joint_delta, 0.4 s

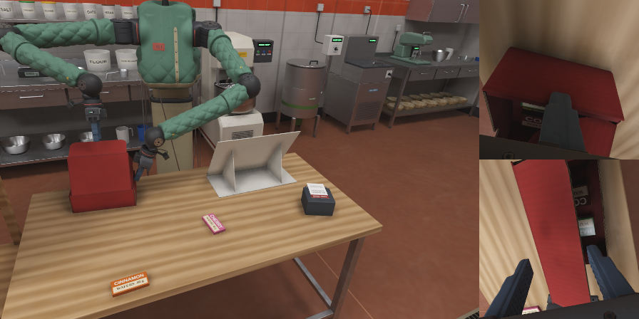R joints 92 55 -105 111 72 -67 -37, 777 -275 281, 28 3 -96, -95 -13 -28, 62. L joints 73 19 -101 84 83 -48 -18, 798 -137 93, 6 -43 -90, 99 13 0, 0. Torso joints 852. Base. Camera 1998 68 841, -86 18 -48, 17 98 6

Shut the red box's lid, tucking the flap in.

R506380501307753327366503 L502497493498497501505500
